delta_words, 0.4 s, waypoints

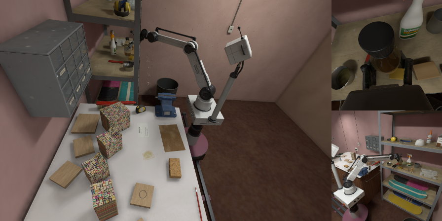R -327 644 1684, -76 65 -9, -11 0 99, 63. Base. Camera 942, 10 65 75, 99 -14 0

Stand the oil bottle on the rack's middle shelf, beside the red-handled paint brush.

R left 57 down 27 near 7 tipaway 0 close 5 B500500500
